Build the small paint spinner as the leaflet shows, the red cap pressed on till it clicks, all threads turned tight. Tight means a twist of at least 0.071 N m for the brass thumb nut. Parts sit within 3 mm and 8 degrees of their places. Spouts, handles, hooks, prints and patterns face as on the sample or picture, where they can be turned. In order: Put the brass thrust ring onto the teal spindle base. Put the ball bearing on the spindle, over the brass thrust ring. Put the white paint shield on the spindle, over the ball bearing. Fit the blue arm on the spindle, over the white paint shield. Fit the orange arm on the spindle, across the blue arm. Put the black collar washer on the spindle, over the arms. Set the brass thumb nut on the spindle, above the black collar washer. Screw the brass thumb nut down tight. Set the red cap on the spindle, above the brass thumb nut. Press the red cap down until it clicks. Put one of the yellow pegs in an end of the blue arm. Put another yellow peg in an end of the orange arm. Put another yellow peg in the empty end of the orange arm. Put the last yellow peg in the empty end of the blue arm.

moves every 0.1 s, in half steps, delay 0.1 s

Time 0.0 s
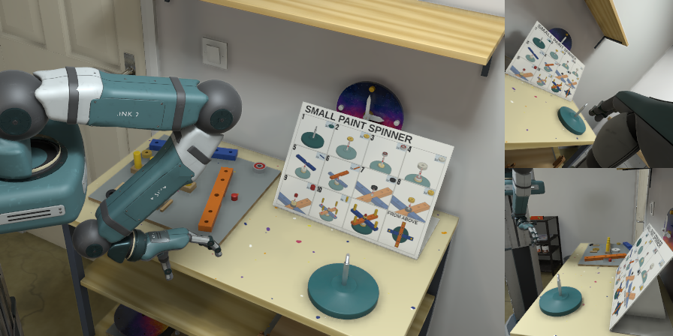C535 R472745510544588517585453523096t515488623i521606624m504606625e486649510

hold
R501500510499496502500
R502498527498490503500
R502494553497480505500
R499490580496472507500
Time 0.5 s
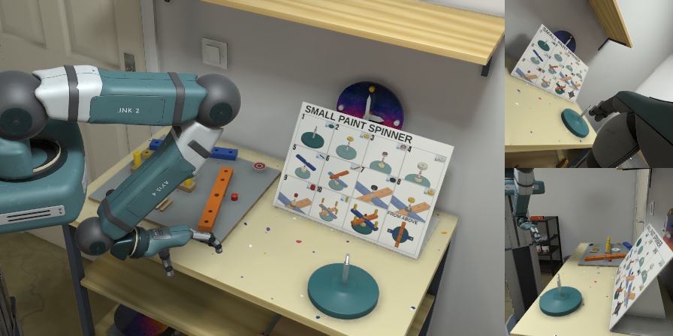C535 R472744515541589519584455530096t515488623i521606624m504606625e484645516

R494482596495466508500
R488474601495464508500
R481466601495464508500
R475462600494466510500
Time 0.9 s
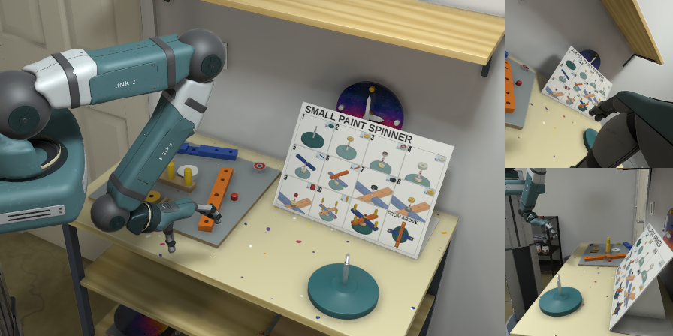C535 R470740536530592524576462552096t515488623i521606624m504606625e475628534

R470456597492468509500
R465452594493470507500
R461448591493470507500
R459444588493472507500
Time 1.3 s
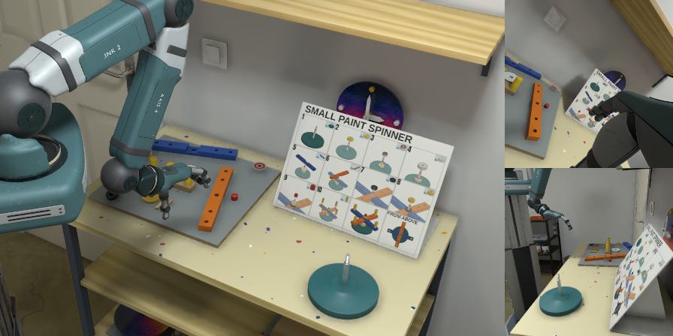C535 R463730555519595524565470570096t515488623i521606624m504606625e459606545

R457442584491474506500
R453440582491474506500
R450438579491474506500
R448438578492476505500
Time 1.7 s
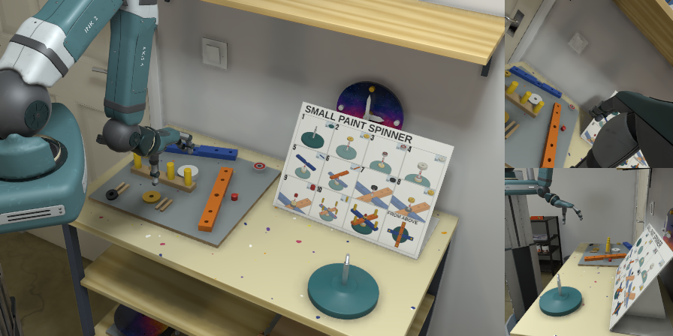C535 R454718572511597520551477583096t515488623i521606624m504606625e441585544

R446438577491476506500
R444438578490476505500
R442440577488478504500
R442442577488478504500
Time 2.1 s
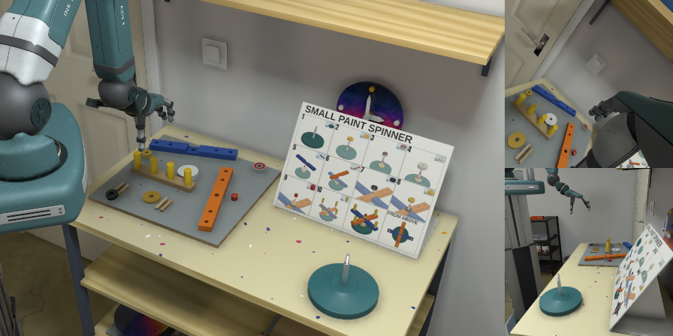C535 R442705588505599514537485592096t515488623i521606624m504606625e426571537

R443448580485480505500
R443458582485480505500
R454470577485484505500
R471484565486490503500
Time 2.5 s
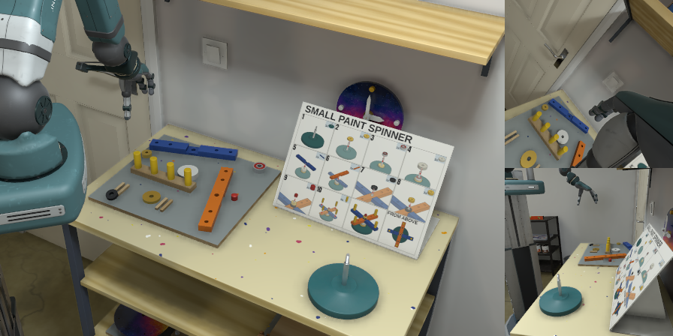C535 R432696604501600504525496597096t515488623i521606624m504606625e418566534

R486494541492494502500
R494498517497498501500
hold
hold
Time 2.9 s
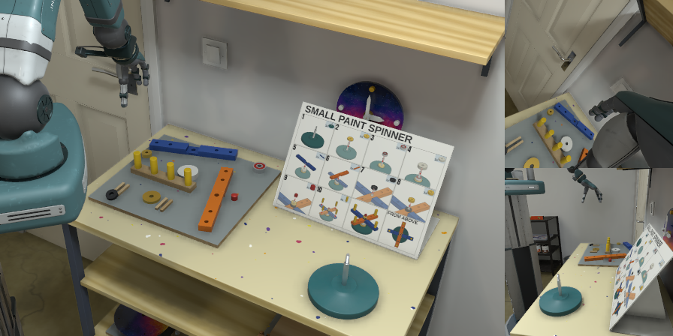C535 R430695609500600500522500598096t515488623i521606624m504606625e417567535

hold
hold
R500502500
R501506498
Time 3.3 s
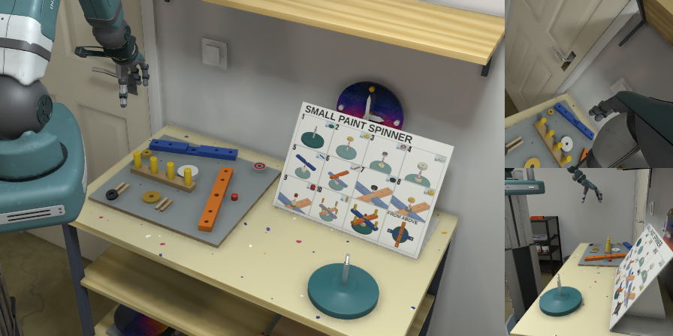C535 R430696609500600500522500598096t515488623i521606624m504606625e417567536

R501514498e500514500
R500524500e499526497
R500534500e499536497
R500542500e502542501
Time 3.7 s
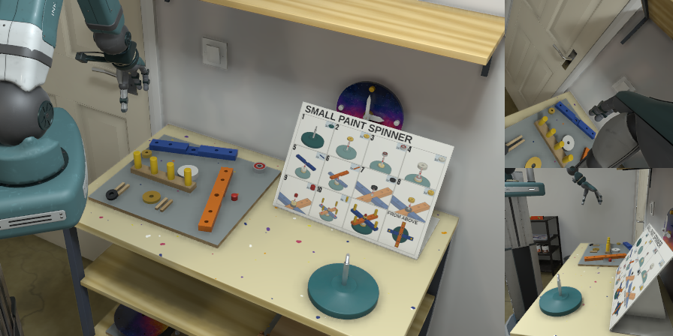C535 R430700609500600500522500598096t515488623i521606624m504606625e417572536

R500552500e501548506
R500552500e501550506
R500550500e501548503
R501544498e500544500
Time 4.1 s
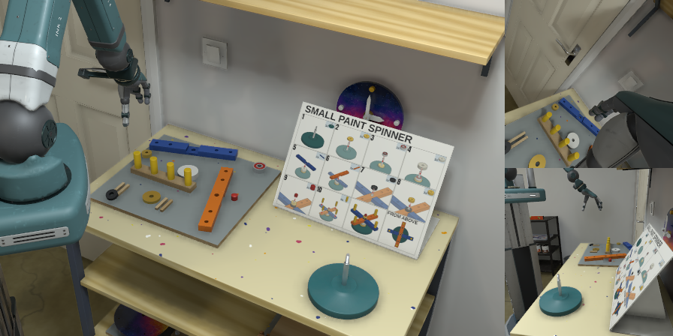C535 R430711609500600500522500598096t515488623i521606624m504606625e417582537

R501542498e500542500
R500538500e500540500
R500538500e498540499
R500542500e500542500
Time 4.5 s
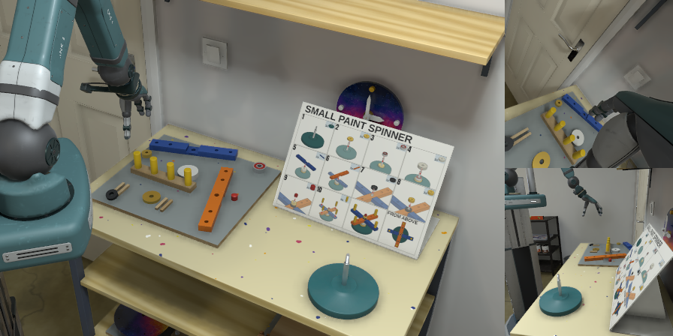C535 R430720609500600500522500597096t515488623i521606624m504606625e417591537

R500542500e500542500
R500542500e500542500
R500540500e498542499
R499542497e500544500
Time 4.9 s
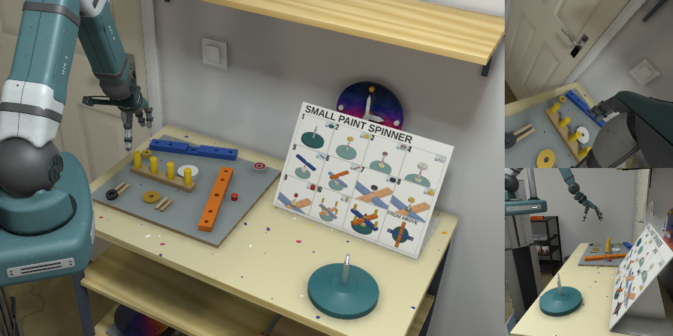C535 R430729609500600500522500597096t515488623i521606624m504606625e417600537

R500540500e499542497
R500544500e500544500
R500544500e500544500
R500544500e500544500
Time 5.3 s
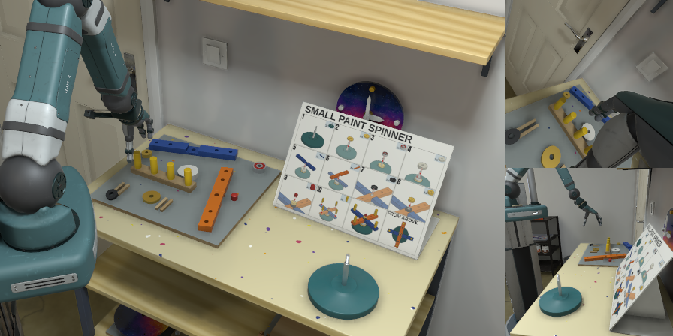C535 R430738609500600500522500598096t515488623i521606624m504606625e417609537

R500542500e500544500
R500542500e500542500
R501540498e500542500
R501542498e500542500
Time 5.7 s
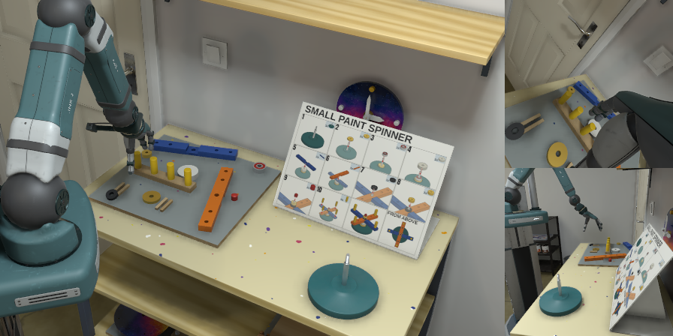C535 R430747609500600500522500598096t515488623i521606624m504606625e417618537

R500542500e500542500
R500538500e499540497
R500528500e496534491
R498516499e498522492
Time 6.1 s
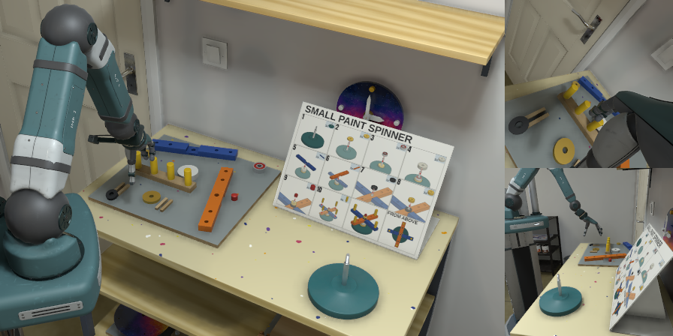C535 R430755609500600500522500597096t515488623i521606624m504606625e417626536

R498506499
hold
hold
hold
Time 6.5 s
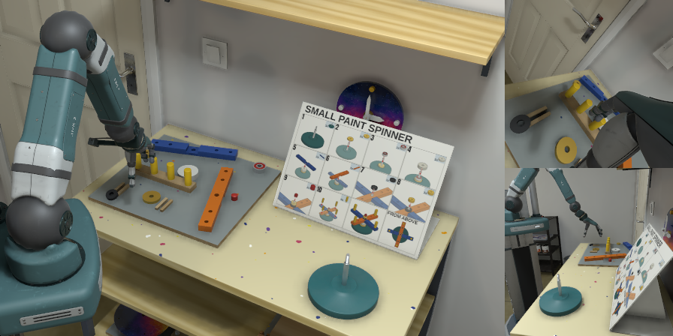C535 R430755609500600500522500598096t515488623i521606624m504606625e417627535

hold
Rm500499500
Ri498500500m500485500
Ri496500500m500453485
Ri495500500m501445465
Rm502458453
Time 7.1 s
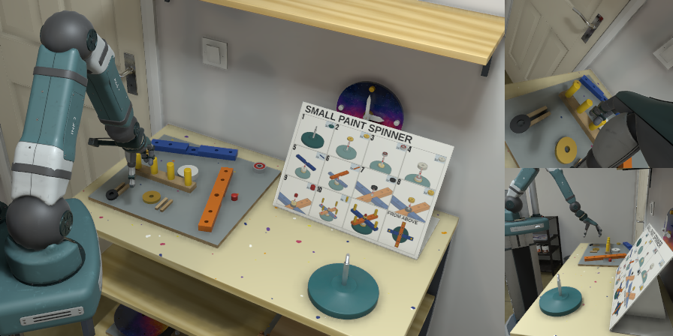C535 R430755609500600500522500598086t515488623i518605624m504573619e417627535

Ri498500500m502482464
hold
hold
hold
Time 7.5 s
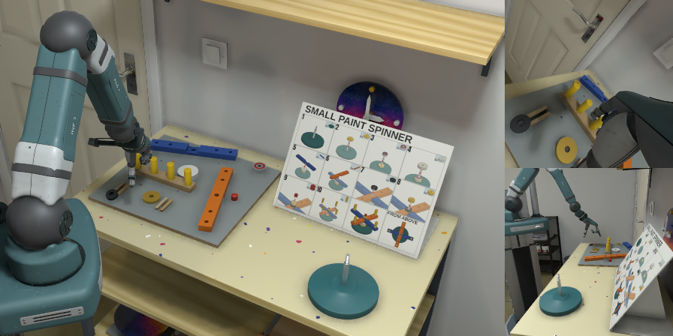C535 R430755609500600500522500598072t515488623i516605624m506544575e417627535

R503500502502506504500t500511501i500489501
R505498503505512508500
R507502504507520511500t500513501i500487500
R510508504509524515500t500510496i499487489
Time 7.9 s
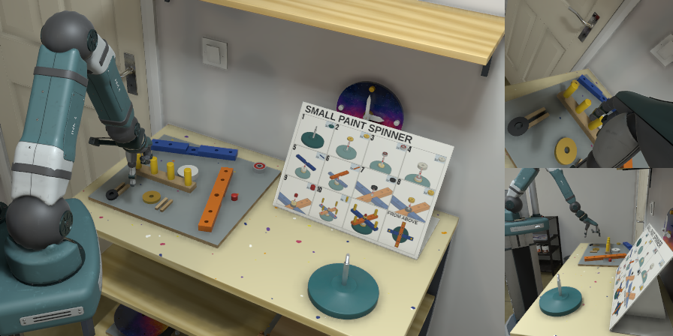C535 R430755610496600502528499596056t515498624i516595625m506543575e418628536

R511514505510528518500t500512489i499489488
R510516506512530519500i500496492
R510520506512530519500t500502494i500499495
R511524505512528519500t499501497i500499499
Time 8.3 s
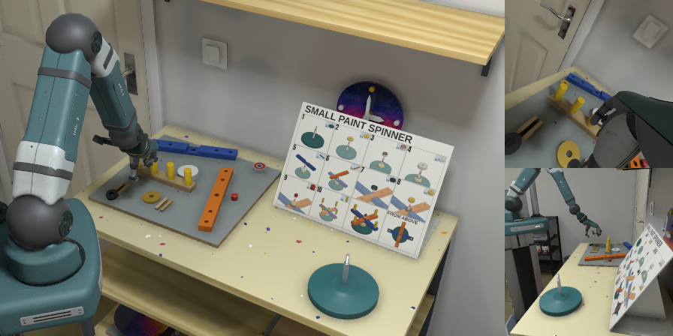C535 R432758611485598511547497588037t516511615i515583614m506543575e419630539

R512530507512528519500t498502497i500499498
R510538506512528519500t500502497
R511550505512528519500
R510560504512526519500t501500499
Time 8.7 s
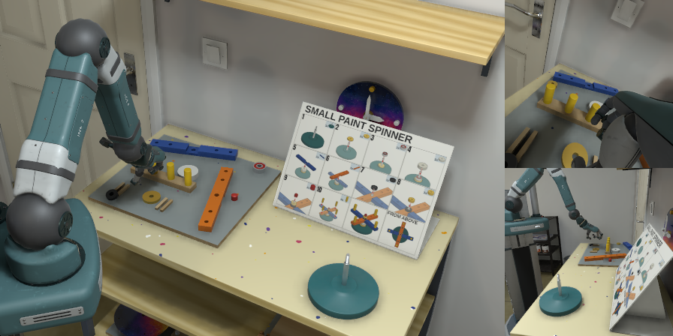C535 R433765613474594523564498577035t515513612i515581612m506543575e422637545

R508560503509518513500
R504550500506510506500
R503528499
hold
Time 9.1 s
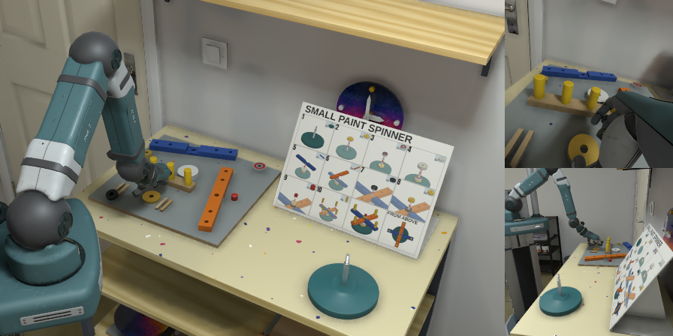C535 R434776614470590532572500569035t515513611i515581612m506543575e425646552

R500500500500500500500
hold
hold
R501510498
R501520498
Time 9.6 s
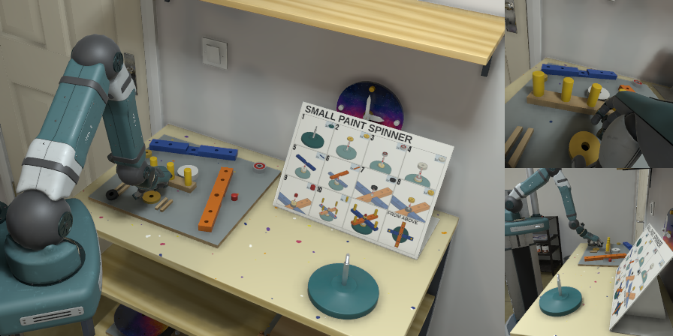C535 R434777614470590532572500569035t515513611i515581612m506543575e425646552

R500524500
R498524499
R498514499
hold
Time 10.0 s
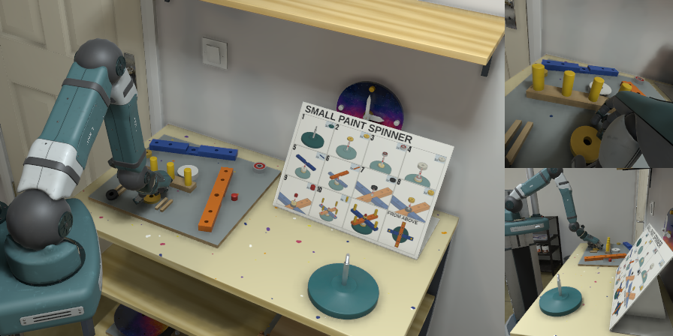C535 R434782614470590531572500569035t515513611i515581612m506543575e426650554

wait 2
Rt501504496i501495496
hold
Rt501504496i501496496
Rt500504498i500497498
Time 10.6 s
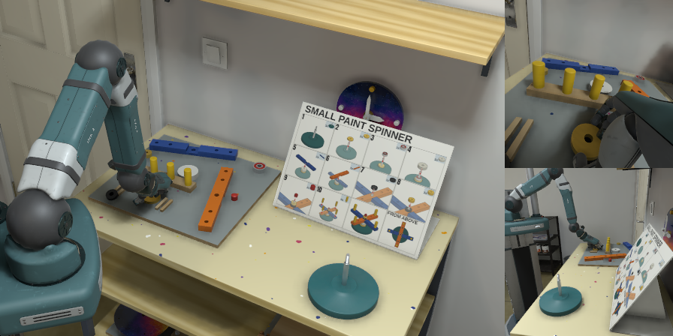C535 R434782614470590532572500569028t516517607i516577608m506543575e426650554

Rt500505499i500495499
Rt500501500i500499500
Rt500503499i500496499m500500498
Rt501505499i501494498m500500497
Rt500506499i501493498m500500497
Rm500500497
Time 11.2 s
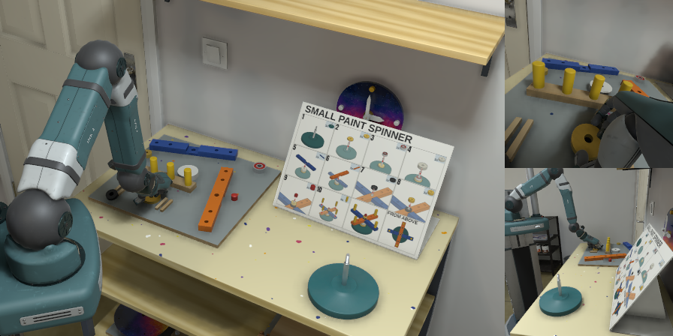C535 R434782614470590532572500569028t516518607i516577608m506543572e426650554

R501492498m500500497
R503474499m500500497
R515452491500504500500
R535436475500508500500m500500497
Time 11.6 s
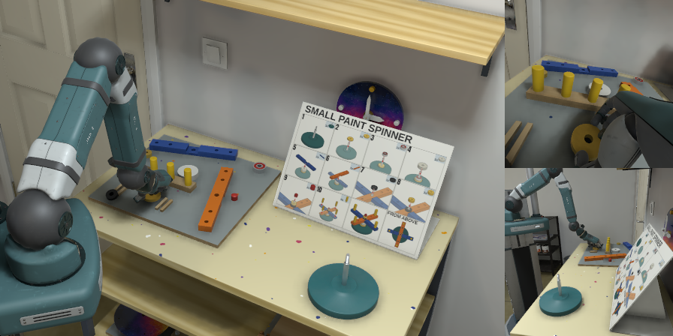C535 R435777613470590532573500568028t516517607i516576608m506544569e425646551

R556432460500514500500
R573438449500518500500m500500497
R582450441500522500500
R586460438500524500500m500500497
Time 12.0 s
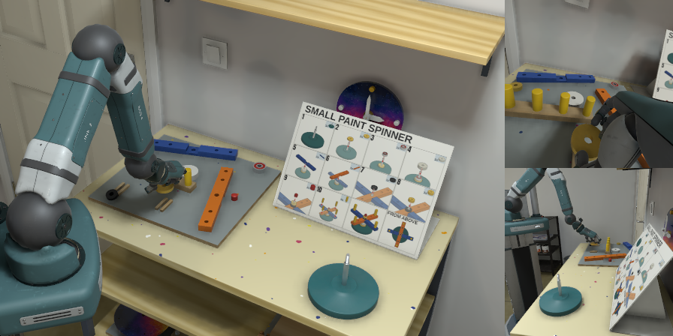C535 R449764604474590536581500559028t516517607i516576608m506544565e430635540

R592466437499524502500
R593468436498526499500
R594472434500526500500m500501499
R594476434500526500500
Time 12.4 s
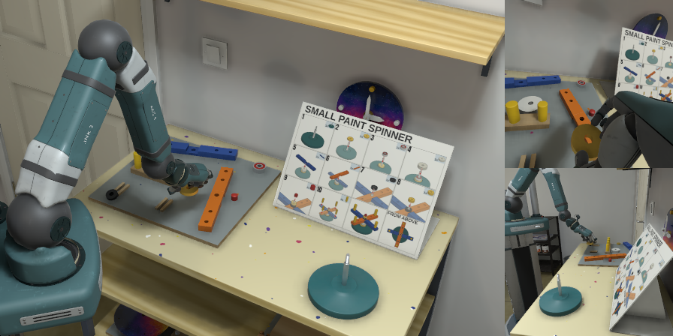C535 R468757591481590540590500543028t516517607i516576608m506544563e436629529

R595480435498526499500
R598480434498526499500
R598482432498526499500
R598484432500526500500
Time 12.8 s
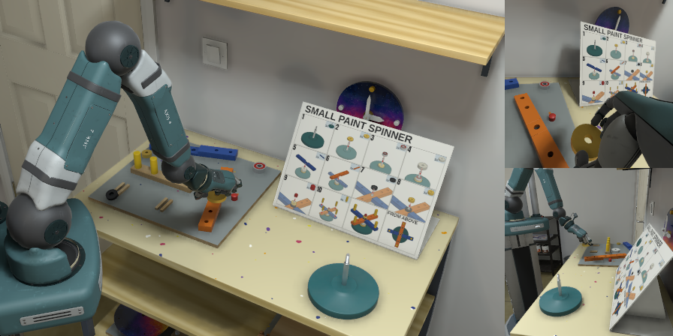C535 R487753578488590542597501525028t516517607i516576608m506545563e441626521

R598484432500526500500
R598486432500526500500
R598488432499524497500
R598490432498522499500
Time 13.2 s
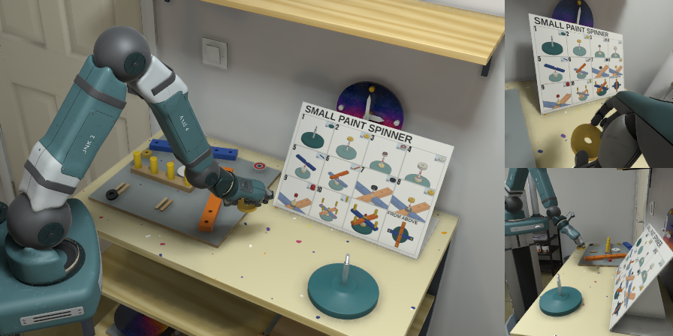C535 R506750565496590544600501507028t516517607i516576608m506545563e447626513

R598492432498522499500
R598492432500522500500
R596494430501522498500
R596494430501522498500
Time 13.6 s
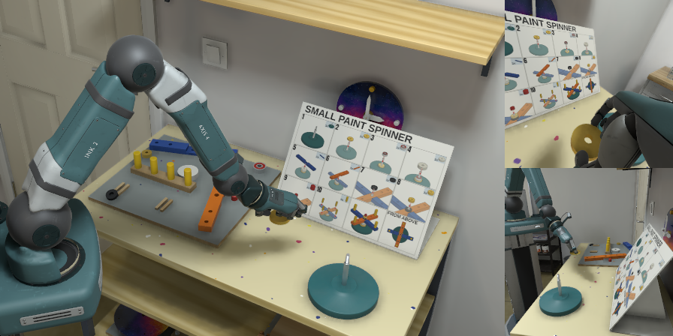C535 R526749552503590544600501492028t516517607i516576608m506545563e453628508

R596496430500520500500
R596498430498518499500
R596502430498518499500
R593506431500516500500
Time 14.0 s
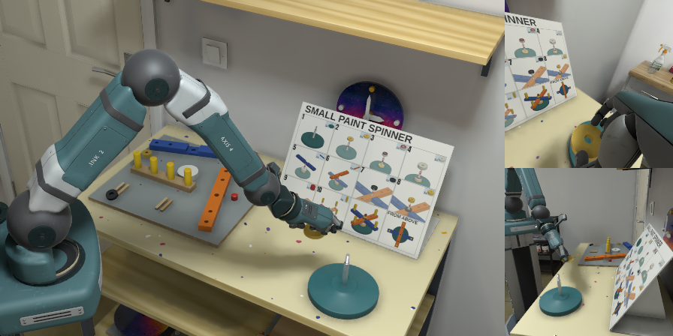C535 R546748538509590543598501478028t516517607i516576608m506545563e461633502

R581510440500514500500
R561516456499510497500
R537514471499506497500
hold
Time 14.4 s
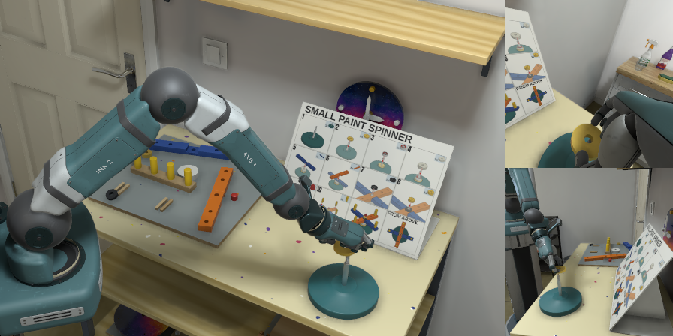C535 R559751529512590542596500471028t516517607i516576608m506545563e468639499

hold
R499500497
hold
hold
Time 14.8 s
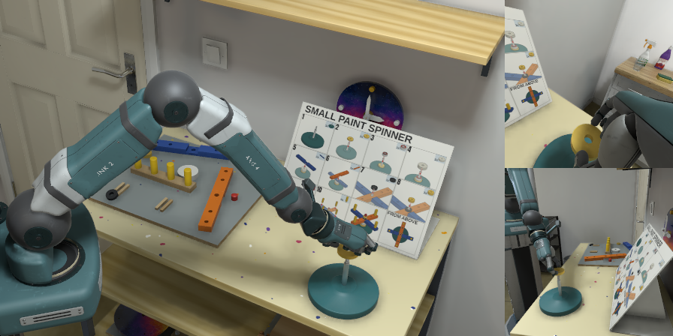C535 R560752529513590542596500471028t516517607i516576608m506545563e468639499

R500502500
R500512500
R500524500
R501530498
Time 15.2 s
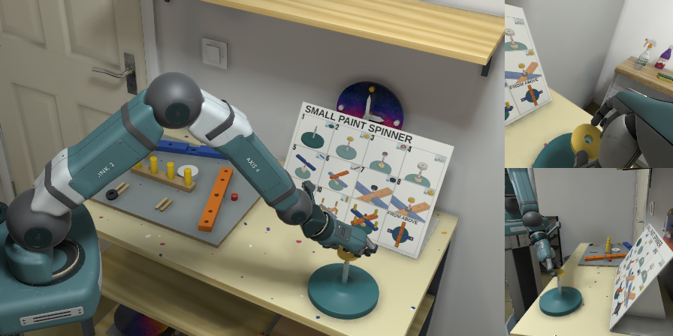C535 R560754529513590542596500471028t516517607i516576608m506545563e470641499

R500532500
R500534500
R500540500
R501542498
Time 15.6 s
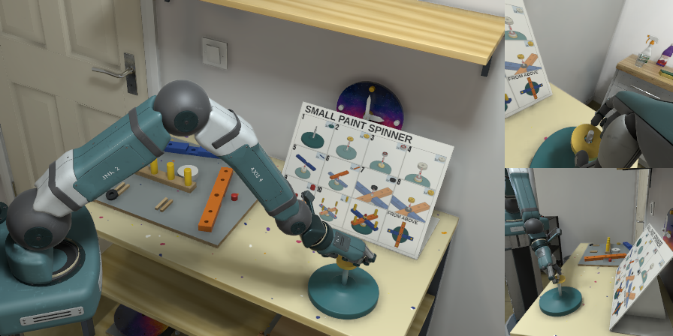C535 R560762529513590542596500471028t516517607i516576608m506545563e473645500

R498546499
R500546500
R500546500
R500542500t501507498
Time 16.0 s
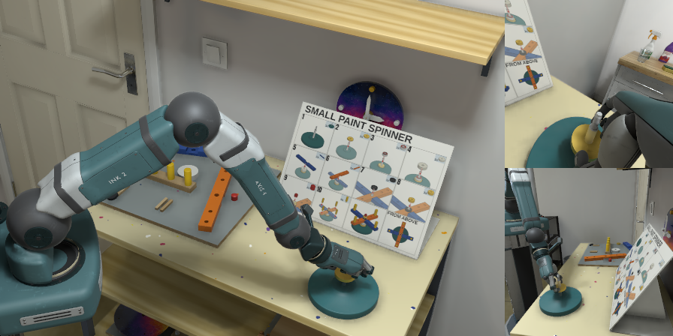C535 R560771529513590542596500471028t516517607i516576608m506545563e477652501

R498536499
R501524498
hold
hold
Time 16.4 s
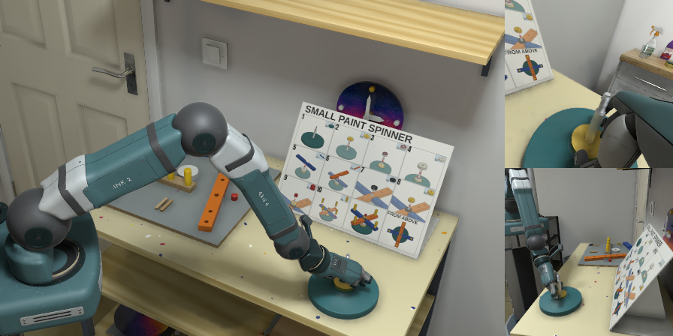C535 R560777529513590542596500471028t517518607i516576608m506545563e479656502

hold
R500502500t500503499i500497499
Rt499500500i500500501
Rt500498500i500502500
Rt499495503i499504503
Rm500500501
Rm500499505
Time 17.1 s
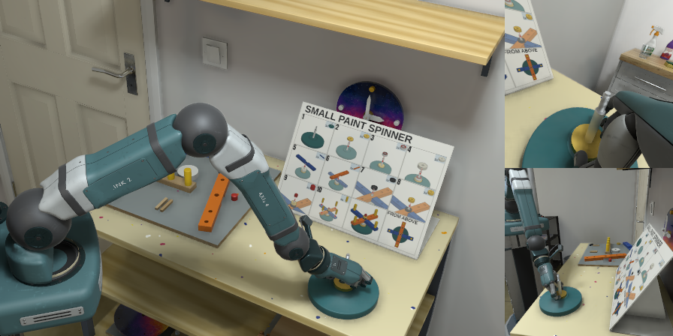C535 R560777529513590542596500471032t516515609i516579609m506545563e479656502

R500488500m500500506
R500466500t499500500m500500506
R500440500m500500506
R500420500m500499505
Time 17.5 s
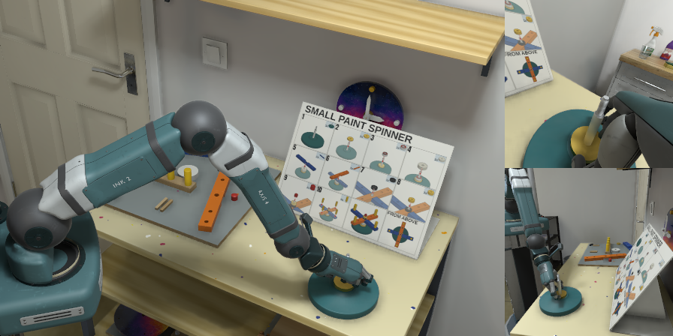C535 R560773529513590542596500470034t516513610i515580611m506544569e477651501

R497410501
R497408501m500500502
R478422517500496500500
R446450541499490502500
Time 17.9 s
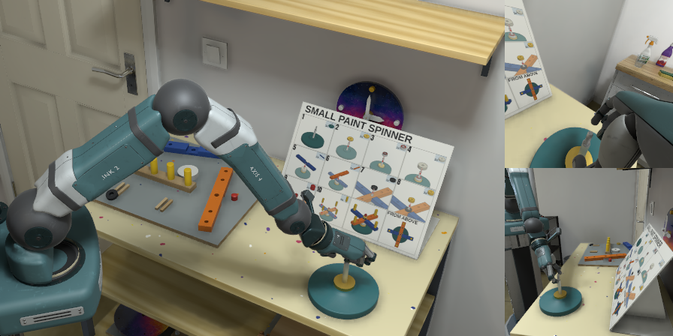C535 R559754529513590542596500471034t515513610i515580611m506543574e468639500

R421476561499484502500
R415488571499482502500
R416494577499480502500
R417498582497478501500
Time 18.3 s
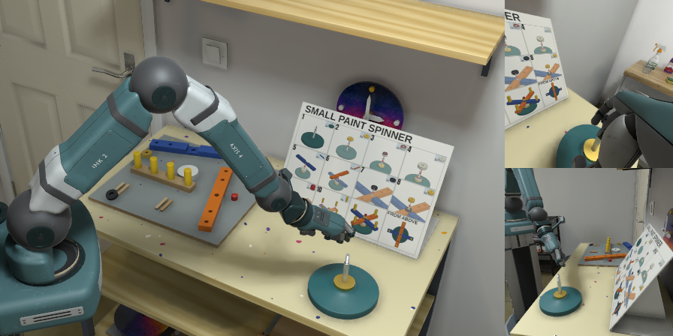C535 R544749541508590542598500481034t515513610i515580611m506544574e459632504

R421502587497476501500
R425502592500476500500
R430504596500476500500
R434506598499476502500
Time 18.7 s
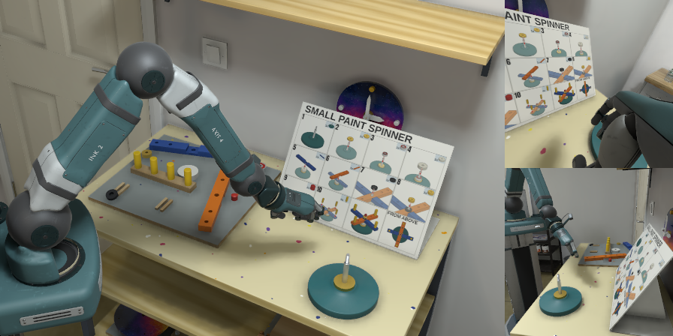C535 R527749558501591542600500498034t515513610i515580611m506544574e454630511

R440508602499476502500
R445510605499476502500
R452512607498476499500
R458512611498476499500
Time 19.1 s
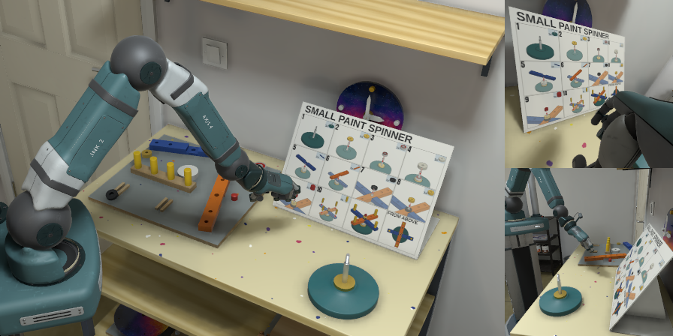C535 R516751579493591540599501515034t515513610i515580611m506544574e451632521

R466514611500478500500
R472516612500480500500
R478518614500482500500
R482520614500482500500
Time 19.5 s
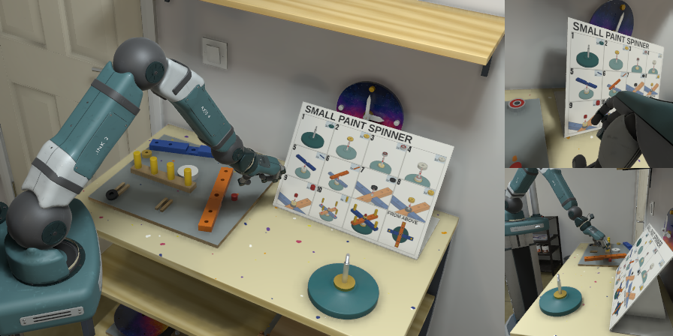C535 R509754602488592537595500531034t515513610i515580611m506544574e450640532

R490522614498484499500
R496524611498486499500
R502528610500488500500
R507532609501490498500
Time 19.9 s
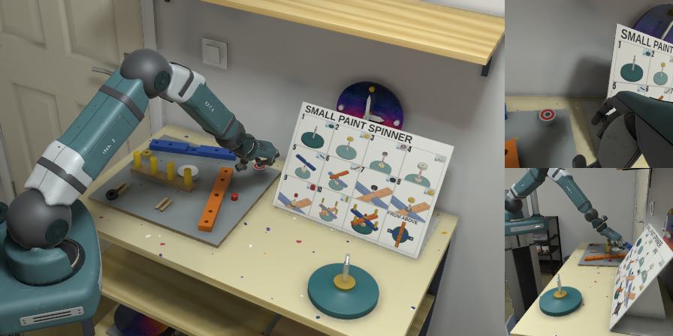C535 R507759625483593534591501541034t515513610i515580611m506544574e451653543

R512540605501490498500
R516548598501492498500
R515552578501494498500
R511552550
